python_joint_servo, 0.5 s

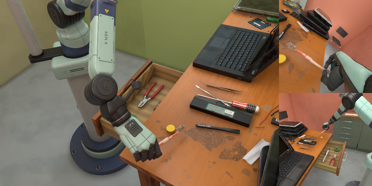R joints 54 55 -42 82 -84 -40 90, 214 -671 809, 6 -13 -99, 58 -80 14, 0, tips 19 36 106, 19 55 108, 6 45 63, -10 43 56, -22 41 51. Camera 173 -1063 1447, 7 71 -70, 98 -20 -10
arm.servo_j([0.937, 0.957, -0.727, 1.435, -1.467, -0.693, 1.575])
arm.gripper.move(0.000)
arm.move_thumb(0.019, 0.036, 0.106)
arm.move_index(0.019, 0.055, 0.108)
arm.move_middle(0.006, 0.045, 0.063)
arm.move_ring(-0.010, 0.043, 0.056)
arm.move_little(-0.022, 0.041, 0.051)

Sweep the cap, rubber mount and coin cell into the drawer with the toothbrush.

arm.servo_j([0.948, 0.989, -0.694, 1.477, -1.362, -0.669, 1.417])
arm.move_thumb(0.021, 0.055, 0.094)
arm.move_index(0.022, 0.038, 0.095)
arm.move_ring(-0.010, 0.042, 0.057)
